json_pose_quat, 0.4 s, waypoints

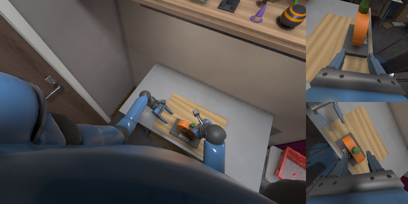R 355 -159 271, 41 8 -91, 74 -61 28, 56. L 419 -5 127, -22 -79 -57, -96 27 0, 67. Base. Camera 89 16 969, 44 12 -89, 26 -96 0
{"right": {"position": [0.355, -0.159, 0.271], "rotation": [0.056, 0.873, 0.438, 0.207], "gripper": 0.056}, "left": {"position": [0.419, -0.005, 0.127], "rotation": [0.368, 0.536, -0.707, 0.279], "gripper": 0.067}, "base": [0.000, 0.000, 0.000]}

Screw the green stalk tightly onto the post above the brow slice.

{"right": {"position": [0.356, -0.159, 0.270], "rotation": [0.056, 0.872, 0.438, 0.211]}, "left": {"position": [0.420, -0.005, 0.126], "rotation": [0.369, 0.536, -0.707, 0.278]}}
